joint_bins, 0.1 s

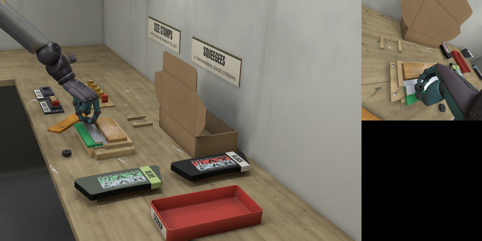R joints 3 30 14 106 -66 26 86, 584 36 67, -1 1 -100, 93 -37 -2, 19, tips 15 29 124, 24 64 125, 6 63 125, -10 43 56, -22 42 51. Torso joints 604. Base. Camera 676 -1388 631, 14 92 -37, 99 -13 4

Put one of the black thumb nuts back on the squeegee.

118 136 124 113 145 158 151 12 128 128 128 128 128 128 128 128 128 128 128 128 128 128 128 128 128 128 128
